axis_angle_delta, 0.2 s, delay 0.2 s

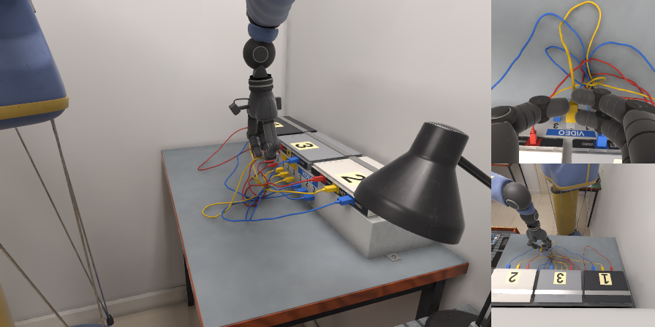R 517 -489 159, 7 -3 -100, 47 88 1, 4, tips 0 -16 159, 15 7 162, -15 14 161. Camera -111 -1038 464, 66 66 -36, 70 -71 -1

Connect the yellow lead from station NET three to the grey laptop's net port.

position: 5.7 7.4 -1.4; rotation: 0.49 -0.19 0.85 2.6; gripper: 0.0; thumb: 0.0 1.9 -1.2; index: 0.0 -1.8 -1.1; middle: 0.0 -1.9 -1.0
